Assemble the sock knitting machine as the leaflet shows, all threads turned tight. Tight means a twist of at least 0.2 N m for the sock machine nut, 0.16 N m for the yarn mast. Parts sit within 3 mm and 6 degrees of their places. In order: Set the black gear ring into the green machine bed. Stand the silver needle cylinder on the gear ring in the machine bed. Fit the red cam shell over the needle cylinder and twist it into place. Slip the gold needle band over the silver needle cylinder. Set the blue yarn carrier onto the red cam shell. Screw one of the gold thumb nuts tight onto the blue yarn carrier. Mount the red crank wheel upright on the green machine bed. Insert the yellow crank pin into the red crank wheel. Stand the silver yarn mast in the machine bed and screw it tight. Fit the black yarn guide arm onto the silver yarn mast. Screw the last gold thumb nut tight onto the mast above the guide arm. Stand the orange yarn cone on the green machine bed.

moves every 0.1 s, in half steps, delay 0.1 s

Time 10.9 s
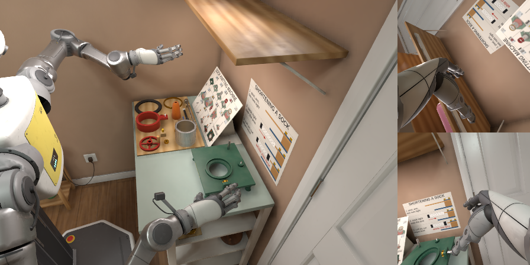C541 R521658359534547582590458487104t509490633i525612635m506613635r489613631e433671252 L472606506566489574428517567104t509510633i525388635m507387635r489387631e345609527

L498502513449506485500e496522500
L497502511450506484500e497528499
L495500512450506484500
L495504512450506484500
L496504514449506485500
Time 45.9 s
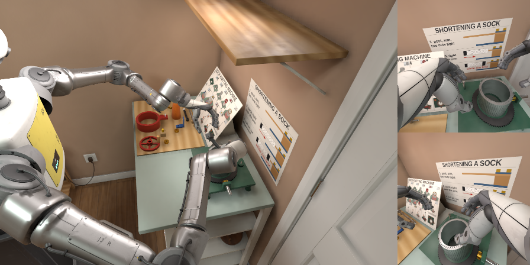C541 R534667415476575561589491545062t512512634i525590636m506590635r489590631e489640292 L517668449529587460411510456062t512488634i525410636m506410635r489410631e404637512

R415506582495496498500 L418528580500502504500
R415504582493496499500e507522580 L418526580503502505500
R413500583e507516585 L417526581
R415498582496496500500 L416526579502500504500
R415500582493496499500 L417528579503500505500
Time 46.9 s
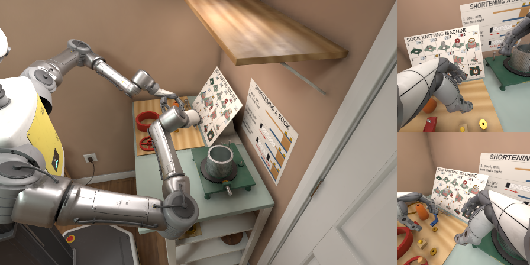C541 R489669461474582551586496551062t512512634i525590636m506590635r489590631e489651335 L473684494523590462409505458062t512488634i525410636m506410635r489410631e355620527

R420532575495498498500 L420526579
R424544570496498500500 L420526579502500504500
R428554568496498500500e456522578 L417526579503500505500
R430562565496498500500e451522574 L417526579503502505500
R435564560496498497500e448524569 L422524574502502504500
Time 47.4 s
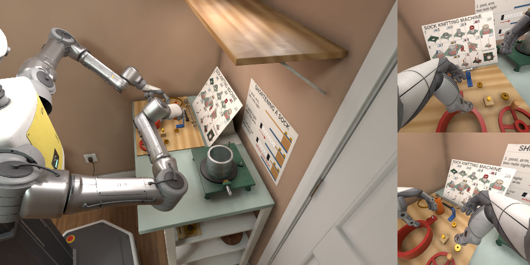C541 R469679480473585546585498553062t512512634i525590636m506590635r489590631e480655357 L452691515519591464409503459062t512488634i525410636m506410635r489410631e339608526

R448558546497498499500e455522551 L435520560502500504500
R460544535 L449514545
R470534528500498500500 L459512533502500504500
R470532525 L462512532e521470500
R474528523497500499500e478498530 L467510527e527466499
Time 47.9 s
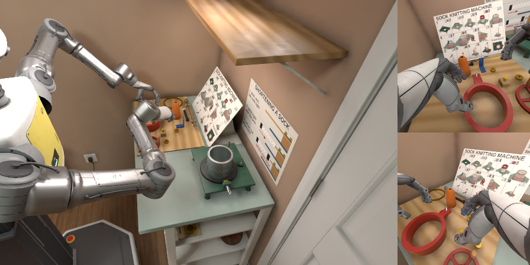C541 R457691492473586543584499554062t512512634i525589636m506590635r489590631e470659370 L438696530517592464408501460062t512488634i525410636m506410635r489410631e336598524

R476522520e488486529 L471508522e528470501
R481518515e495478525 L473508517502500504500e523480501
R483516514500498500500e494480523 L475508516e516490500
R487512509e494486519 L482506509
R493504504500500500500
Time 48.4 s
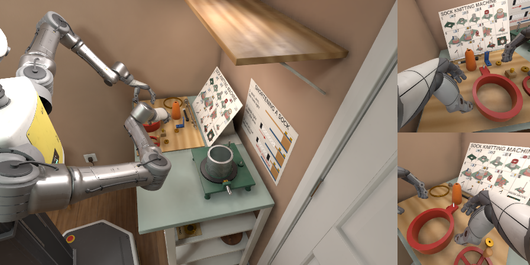C541 R451699498473587542583500555062t512512634i525589636m506590635r489590631e467657376 L430699538515593465408500460062t512488634i525410636m506410635r489410631e340591523

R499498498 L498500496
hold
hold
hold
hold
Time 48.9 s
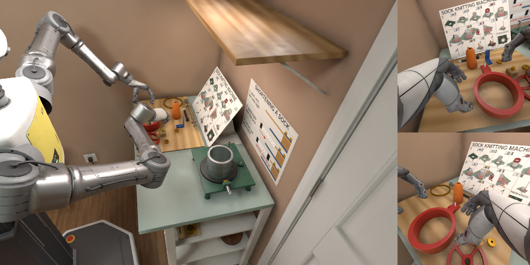C541 R450700499473587542583500555062t512512634i525589636m506590635r489590631e467656377 L429699539515593465408500460062t512488634i525410636m506410635r489410631e340591523

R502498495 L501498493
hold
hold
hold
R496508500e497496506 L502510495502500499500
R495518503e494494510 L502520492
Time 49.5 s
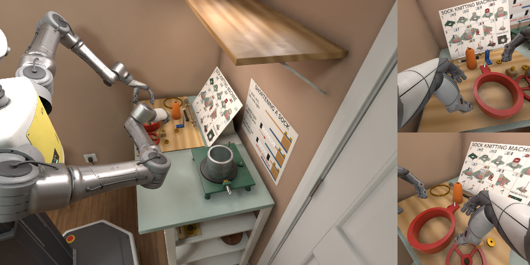C541 R450700499473587542583500555062t512512634i525589636m506590635r489590631e467656377 L429699538515593465408500460062t512488634i525410636m506410635r489410631e340591523

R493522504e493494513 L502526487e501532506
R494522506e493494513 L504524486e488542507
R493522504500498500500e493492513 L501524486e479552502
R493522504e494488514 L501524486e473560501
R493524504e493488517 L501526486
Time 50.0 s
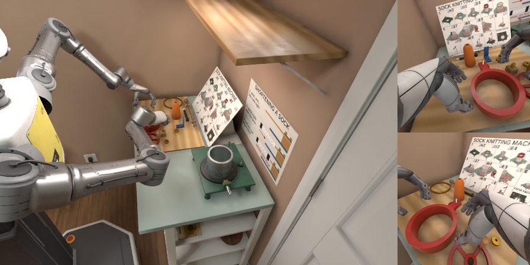C541 R449706500472587542583500556062t512512634i525589636m506590635r489590631e466655379 L430706536515593466408500460062t512488634i525410636m506410635r489410631e337599524

R494524506e492490518 L501526486
R496520505e491492516 L504522486
R496518505e488494516 L504518486
R494516506e487492518 L503516485
R490508507e488488520 L503508485
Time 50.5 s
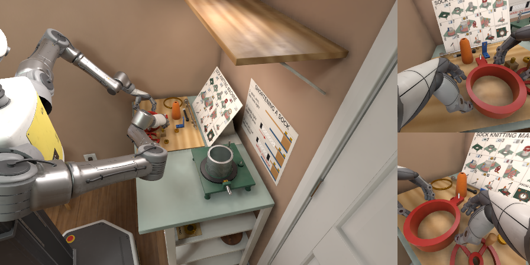C541 R448712502472587541583500556062t512512634i525589636m506590635r489590631e465653382 L431712534515593466408500460062t512488634i525410636m506410635r489410631e333611524

R491502509e490486519 L504502482
R491496509e491484521 L506498481t500499500
R489496508e489484522 L507498480500498500500i500501500
R489496508 Li500500499r500501500
Rt501509500i500497500m500499500 Lt501492500i500503500m500502500r500504500
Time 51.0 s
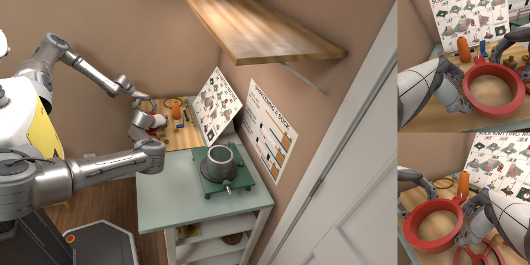C541 R447713504472587541583500556065t512508634i525589636m506590635r489590631e464649385 L431714532515593467408500460065t512491634i525409636m506410635r489410631e331615524

Rt501516500i500494500m500497500 L506498486t501484499i500506499m500504499
Rt502522499i499491499m500495500 Lt502478498i499509500m500505499
Rt502521499r500495500 Lt501480499
R488494507t501517499i500495499r500494500 L509494486t501484499i500507500r500502500
R488480507t501513500i501497500r500494500 L509480486t501488500i501506500m500500501
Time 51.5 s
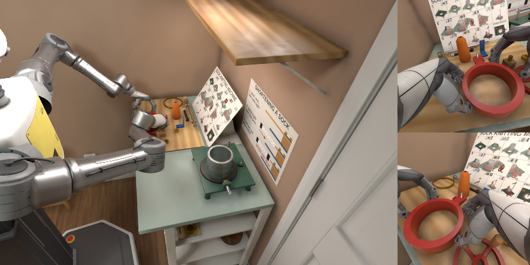C541 R447713504472587540582500557061t512509634i524586635m506586635r489589631e464648385 L431714532514593467408500461061t512490634i524410635m506415634r489414631e331615524

R489462508t501510500i501498500m500501500 L510462485t501491500i501504500m500499501
R488446507t501508500i500499500r500498500 L508446485t501492500i501503500m500498501
R487444505t501508500m500502500e501470515 L507444483t501493500
R485458506t501507500i501500500 L508460485t501494500i501502500
Rt501507500
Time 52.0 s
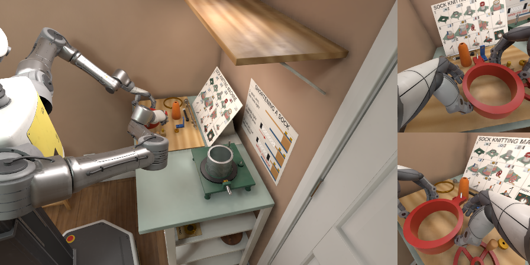C541 R447706504472587540582500557062t512508634i524586635m506586635r489583631e467643385 L431706532514593467408500460063t512491634i524410636m506413636r489415631e330607523

Ri501500500 Lt501488500i501504500
Rt501508500 Lt501484500i501505500m500501500
R492490502 L512488484t501483499i500506499m500502499
R505470488503508501500e511470503 L527470470498500496500t501483499
R521448471503510501500e532446492 L546448455498504496500t501484500i500505500
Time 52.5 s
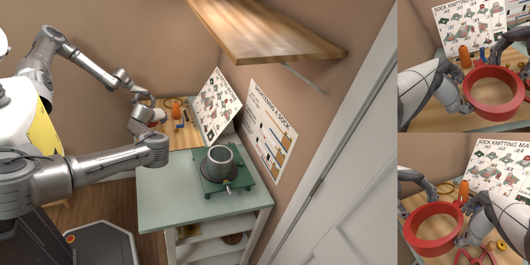C541 R447704504472587540582500557065t511505633i525587635m506587635r489583631e468642385 L431704532514593467408500461065t511493634i524410636m506413636r489415631e330605523

R533434460503512501500t501510501e541442480 L559432445498504496500t501487499i501504500m500499500
R537430455502512499500t501511500i500499500e540456469 L565428440498504496500t501489500i501503500
R535428456502512499500t501512500e537462467 L563428439498504496500t501490500
R535428456500512500500t502516500i500496500m500499500e536456465 L563426439498506496500t501490500m500499500
R535428456501512502500t502516500e532456467 L563426439498506496500t501490500
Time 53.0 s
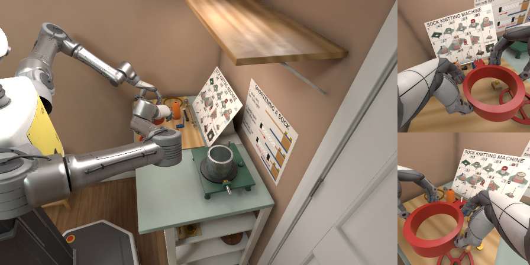C541 R457690493476587543585498552066t511505633i525587635m506587635r489583631e480629376 L443690522513593467406501467064t512493634i524411635m506414635r489415631e334603524

R537428455503512501500t501515500e530462463 L562428437498506496500t501488500
R541430453502512499500t501513500i500497500e527474458 L562432435498506496500t501487500i500503500e539514509
R542436452502512499500t501512500e526478456 L566436433497506495500t501486499i500504500m500501500e547520511
R547446448502514499500t501512500i500498500e524478455 L571442430497506495500t501486499
R548454445502514499500t501511500m500501500e524474451 L574452426498506496500t501486499
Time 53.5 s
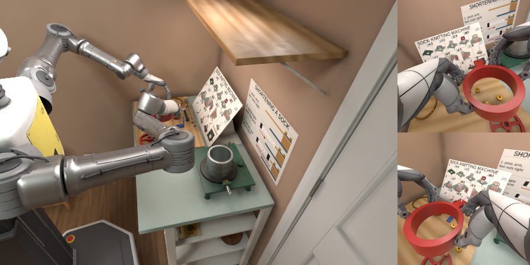C541 R470674480481587545589497546065t511506634i524587636m506586635r489583631e489620363 L458674509512593466403503474064t511493634i524411635m506413635r489415631e342604526

R549464444502514499500t501511500e522480447 L575462423500506496500t501486500
R553470442502514499500t501511500e519486451 L576470423500508496500t501488500i501503500m500499500
R555478441504516498500e517492443 L578478422497508495500t501489500i501502500
R555486441504516498500t501512500e515494447 L579486419497508495500t501490500
R555492441502514499500t501513500m500499500 L577490420498508496500
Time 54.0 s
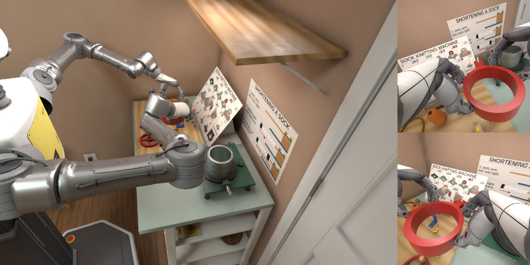C541 R485667464487588547593494537066t511506634i524588636m506587635r489583631e496614346 L476667494511593465401505483064t511493634i524411635m506414635r489415631e359614528

R554496439502514499500t501513500i501497500 L576496418498508496500t501489500
R556492440504514498500t501513500 L576492418500506496500t501488500
R556492440504516498500e506502447 L576494418500508496500t501488500
R555492441504516498500e504492448 L576492418500508496500t501487500
R556492443502514499500t501511500i500498500m500501500 L576492418498508496500t501487500
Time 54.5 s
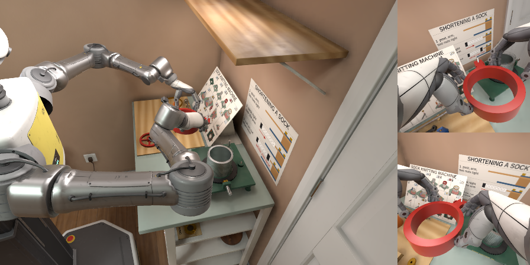C541 R499666448492587548596493529065t511506634i524588636m506586635r489583631e499614328 L493667480509593465401507492065t511493634i524411635m506413635r489415631e381624524

R557494442501514497500t501511500 L576492418497508495500t501488500
R557492442503514496500 L576492418497508495500
R556492443504514498500t501511500e497502452 L575492416500508496500
R557490442504514498500e496498454 L575490416500508496500
R557490442504516498500t501512500i501497500e494498455 L574490417500508496500
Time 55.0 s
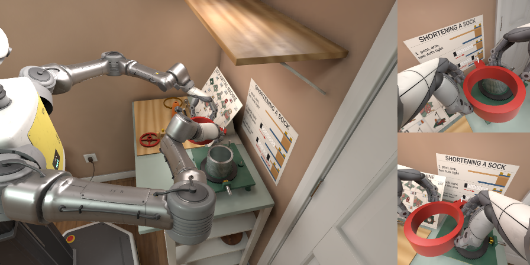C541 R517666430500587549598490518065t511506634i524588636m506587635r489583631e498612312 L514666462508593464400509503065t511493634i524411635m506413635r489415631e403629515

R556492445503516496500t501512500m500499500e494498463 L574492417498508496500t501487500i500503500
R557490446503514496500t501512500e494496463 L575488419498508496500t501487500
R554492448503514496500t501512500e494502467 L569490422500506496500t501487500
R541506462504512498500e495514478 L551508434498504496500t501487500e559512445
R525512480e498516492 L533512452498502496500t501487500e539506459
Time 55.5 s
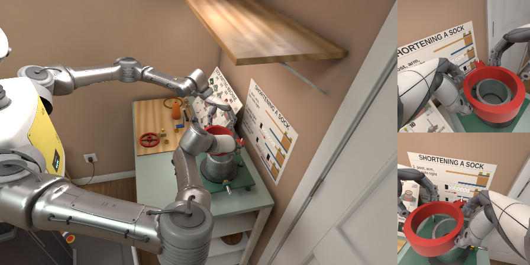C541 R532666414506587549599488508065t511506634i524588636m506586635r489583631e496611299 L533666445506593464401511512065t511493634i524411635m506413635r489415631e423630502

R508510498t501511500m500501500 L515512469t501487500
R498502508t501510500i500498499 Lt501487500
R493492513502504499500 Lt501486500m500501500
Lt501485500i501504500
Rt501511500i501497500 Lt501486500
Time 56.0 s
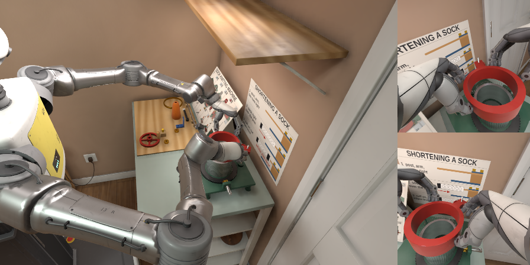C541 R537669409508587549599488506065t511506634i524588635m506587635r489583631e495612296 L538669441506593464402512515064t511493634i524411635m506413635r489415631e427630497

Rt501512500m500499500 L495494482t501487500i500503500
R492494511502500495500t501512500 L489498483495494496500t501487500
R487496509500498491500t501512500 L483502482495492491500t501487500
R486502512499498494500t501512500 L484508483t501487500
R491506512 L491510482496496497500t501487499
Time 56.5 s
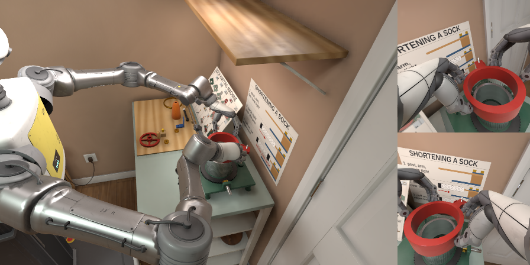C541 R536669409510587548598484508065t511506634i524588635m506586635r489583631e495613296 L537670441511592463402516512064t511493634i524412636m506414635r489415631e425632498

Rt501511500m500501500 Lt501486499
R496498509t501510500i500498500 Lt501486499
L498494483497498499500t501487500
Lt501488500i501502500m500499500
R493494513t501512500i501497500 L496496484t501490500
